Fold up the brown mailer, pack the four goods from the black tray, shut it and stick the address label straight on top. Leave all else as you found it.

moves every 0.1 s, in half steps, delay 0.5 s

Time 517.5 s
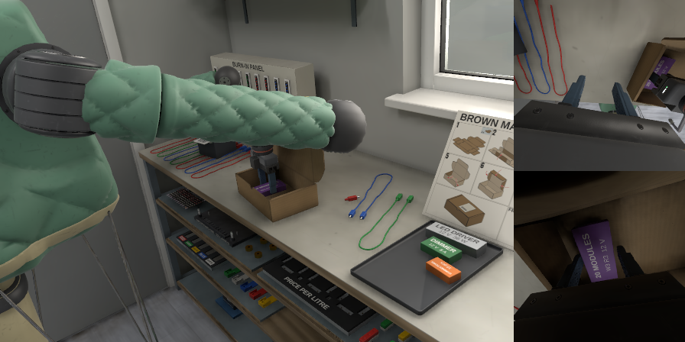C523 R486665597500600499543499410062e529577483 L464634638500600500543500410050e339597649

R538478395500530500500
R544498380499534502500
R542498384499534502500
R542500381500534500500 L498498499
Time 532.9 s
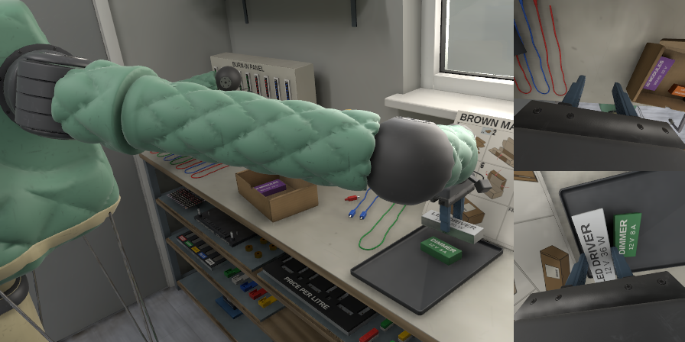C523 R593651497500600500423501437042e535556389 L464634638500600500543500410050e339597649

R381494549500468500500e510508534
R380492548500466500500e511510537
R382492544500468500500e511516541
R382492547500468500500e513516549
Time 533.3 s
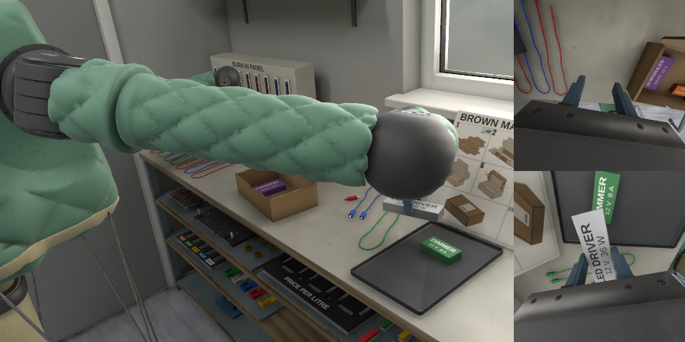C523 R570644506501600500441500419042e535555388 L464634638500600500543500410050e339598649

R385494554501466503500e515518562
R390492558499466502500e516520572
R397492570500468500500e518520589
R404490581500468500500
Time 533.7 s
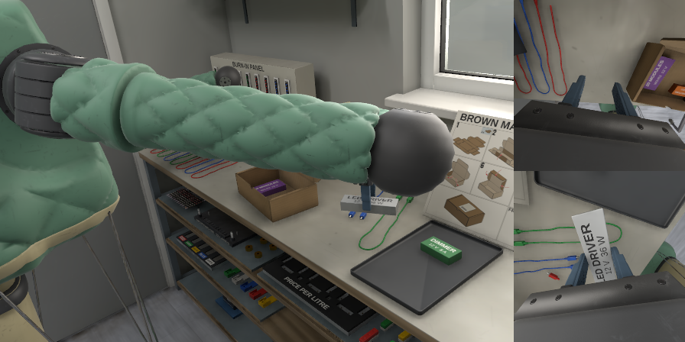C523 R545644516501600500462500407042e537556393 L464634638500600500543500410050e339597649

R413490590500466500500
R420490594500466500500
R434492601500468500500
R447494610502468501500e500514632
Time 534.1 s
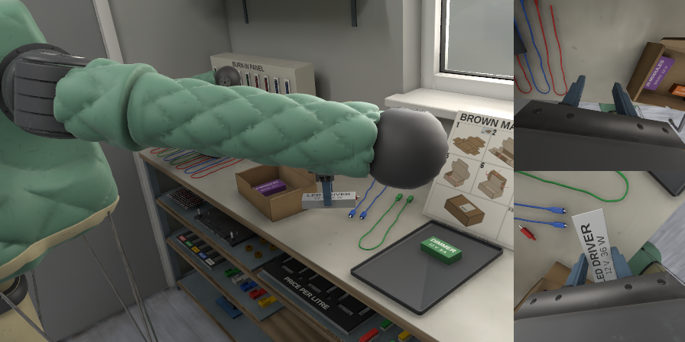C523 R522643528500600500486500401042e540560407 L464634638500600500543500410050e339597649

R458494616502468501500e495506636
R463494615501468498500
R461494614501468498500
R464494606502470501500
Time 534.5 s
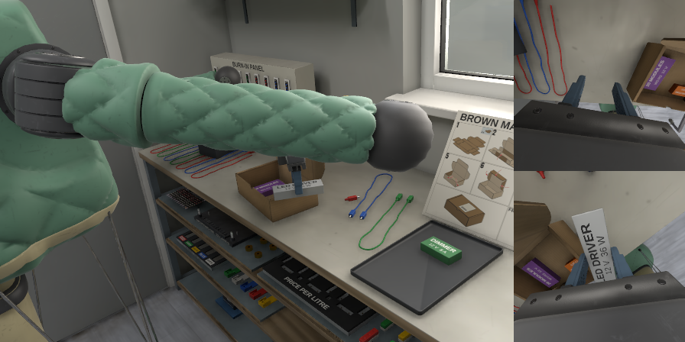C523 R505642549500600500511500401042e542564431 L464634638500600500543500410050e339598649

R479494564502482501500
hold
R502496497
hold
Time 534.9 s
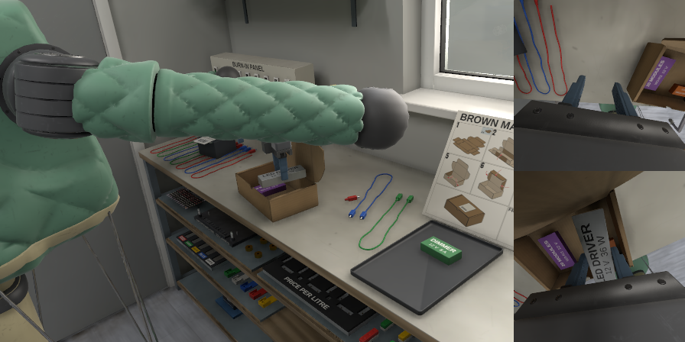C523 R496642575500600500535500406042e540564459 L464634638500600500543500410050e339598649

hold
hold
hold
hold
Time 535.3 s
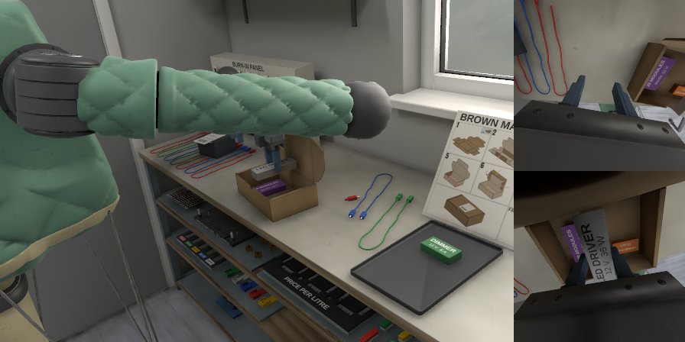C523 R493642584500600500543500409042e538565467 L464634638500600500543500410050e339598649

R501496494
R502496492
hold
hold
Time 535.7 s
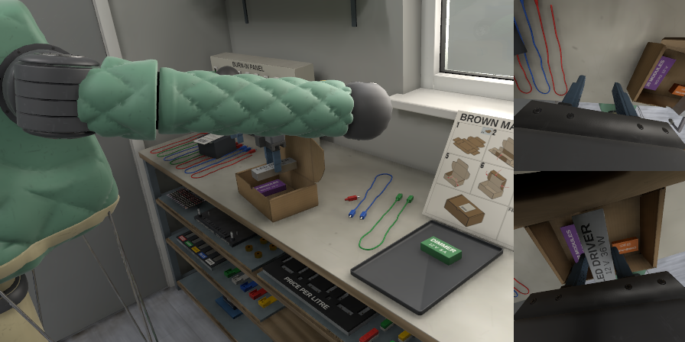C523 R493642584500600500542500409042e538565467 L464634638500600500543500410050e339598649

hold
R499532497500498500500
R499570495
R499588495
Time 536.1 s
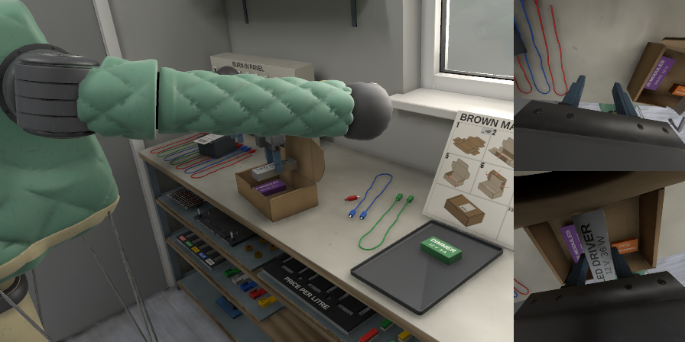C523 R494642583500600500542500409042e538565466 L464634638500600500543500410050e339598649

R499582497
R499560497
R498540496501500498510
R499516497501500498507
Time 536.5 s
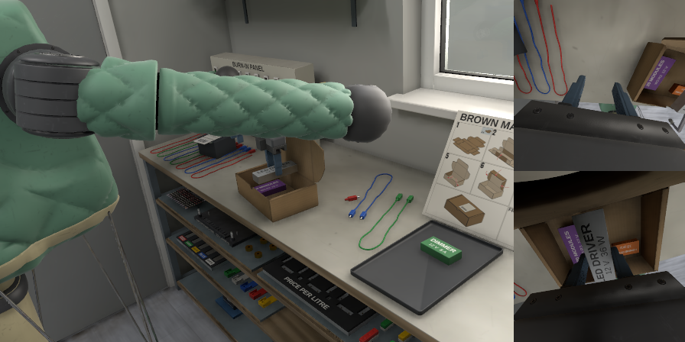C523 R494650583500600500543500410042e537568467 L464634638500600500543500410050e339598649

R499504497
R499498497500500500500
hold
hold
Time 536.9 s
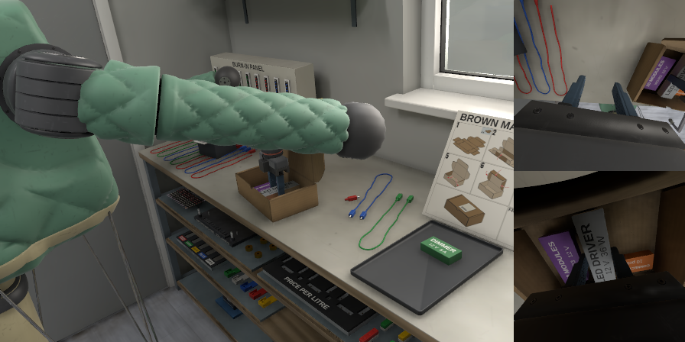C523 R494664583500600500543500410042e534575467 L464634638500600500543500410050e339598649

hold
R499444497
R501394494
R506382478500506500500
R511406453500514500520
